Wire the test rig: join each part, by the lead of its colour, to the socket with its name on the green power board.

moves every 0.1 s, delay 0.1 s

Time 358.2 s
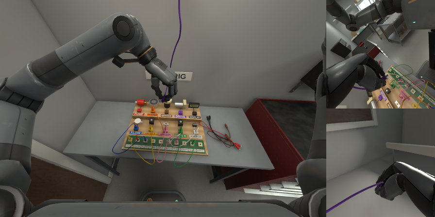C550 R505469346447542574438422500003t517536623i524557625m506553624r486542556e599538294 L499572325500600499405500533007t516465624i525441624m506443625r486457556e403551298 E500549

Lt500501500m500499500
Lt500502500i500498500m500498500
Lt500507500i501493500m500492500r500502504
Lt500511500i501487500m500487500r500503506
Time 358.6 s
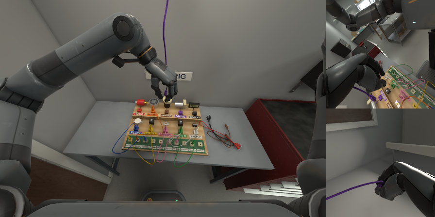C550 R505469346447542574438422500003t517536623i524557625m506553624r486542556e599538294 L499572325500600499405501532011t516467624i525440624m506441625r486457556e403551298 E500549

Lt500512500i501487501m500487500r500502507
R500500499 Li501492501r500501506
Li500498500r500500504
Lr500500503
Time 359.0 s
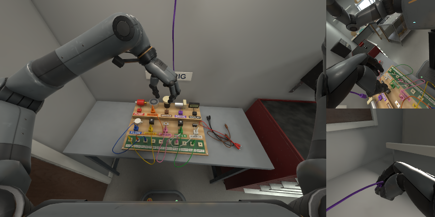C550 R505469346447542574438422500003t517536623i524557625m506553624r486542556e599538294 L499572325500600499405501532036t516479624i526426625m506427625r487460564e403551298 E500549

Lt501500500
hold
hold
hold
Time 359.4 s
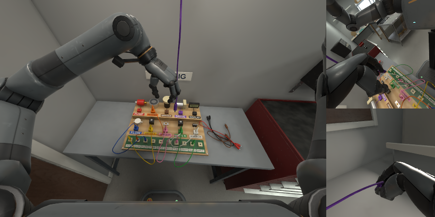C550 R505469346447542574438422500003t517536623i524557625m506553624r486542556e599538294 L499572325500600499405500532036t517480624i526427624m506427625r487460567e403551298 E500549

hold
L499500500
L494500502
L487499504
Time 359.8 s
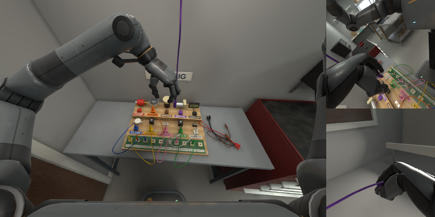C550 R505469346447542574438422500003t517536623i524557625m506553624r486542556e599538294 L499572325500600499405500533036t517480624i526427624m506427625r487460567e403551298 E500549

L477498508
L468497511
L460496514
L457497516499499500500
